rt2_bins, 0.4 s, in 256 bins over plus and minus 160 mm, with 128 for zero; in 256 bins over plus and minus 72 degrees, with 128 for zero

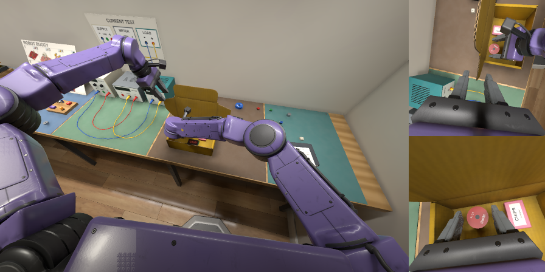R 581 150 884, 61 -7 -79, -11 -99 -1, 64. L 622 257 1072, 19 -30 -94, -97 11 -23, 36. Base. Camera 123 9 1462, 59 7 -81, 12 -99 0

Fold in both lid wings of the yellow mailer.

0 116 112 180 125 129 142 80 128 128 128 128 128 128 157 128 128 128
